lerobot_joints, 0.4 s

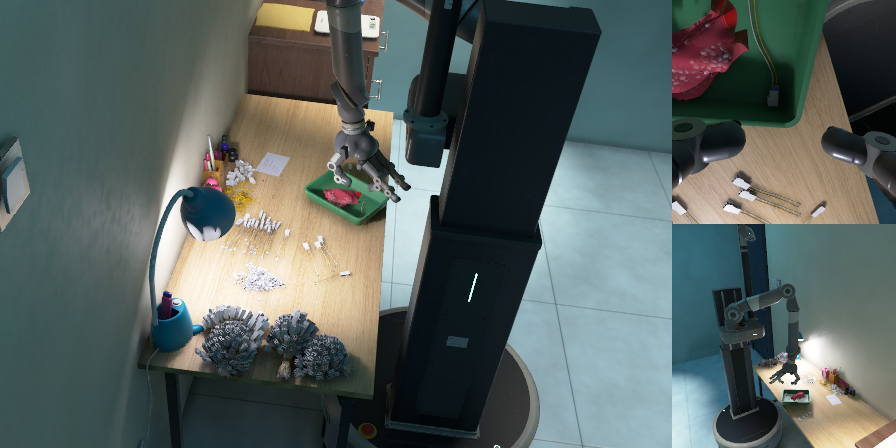R joints -68 66 -14 117 44 15 124, 283 264 112, -5 -20 -98, -42 -89 20, 50, tips 0 -38 160, 30 124 158, 0 35 161, -30 124 157. Torso joints 833. Camera -1324 274 1287, 77 2 -63, 10 -99 9
{"j1.pos": -67.9, "j2.pos": 66.5, "j3.pos": -14.0, "j4.pos": 116.7, "j5.pos": 44.3, "j6.pos": 15.3, "j7.pos": 123.9, "grip.pos": 33, "thumb_x.pos": 0.0, "thumb_y.pos": -37.9, "thumb_z.pos": 159.6, "index_x.pos": 30.3, "index_y.pos": 123.7, "index_z.pos": 158.0, "middle_x.pos": 0.0, "middle_y.pos": 35.5, "middle_z.pos": 161.2, "ring_x.pos": -30.3, "ring_y.pos": 124.3, "ring_z.pos": 157.3, "t1.pos": 832.9}

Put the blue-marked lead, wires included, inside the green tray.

{"j1.pos": -83.3, "j2.pos": 64.8, "j3.pos": -19.8, "j4.pos": 123.7, "j5.pos": 49.0, "j6.pos": 2.9, "j7.pos": 130.7, "grip.pos": 33, "thumb_x.pos": 0.0, "thumb_y.pos": -37.8, "thumb_z.pos": 159.5, "index_x.pos": 30.3, "index_y.pos": 125.0, "index_z.pos": 157.4, "middle_x.pos": 0.0, "middle_y.pos": 35.8, "middle_z.pos": 161.3, "ring_x.pos": -30.3, "ring_y.pos": 124.2, "ring_z.pos": 157.4, "t1.pos": 832.9}
